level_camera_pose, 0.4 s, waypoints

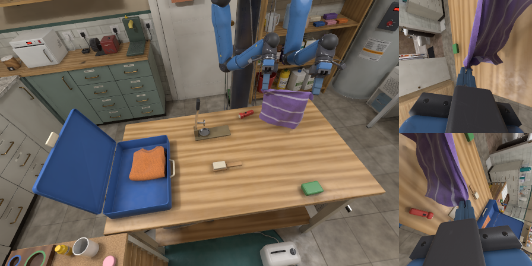R 279 568 765, -16 71 -69, -22 -71 -67, 3. L 496 567 703, -24 70 -67, 18 71 68, 2. Base. Camera 837, -6 75 65, 100 8 0
R570642441484571431478429433003 L624642426476570433518571568002 B500500500

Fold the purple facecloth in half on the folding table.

R570647439484571431479430432003 L623647423476571434518570569001
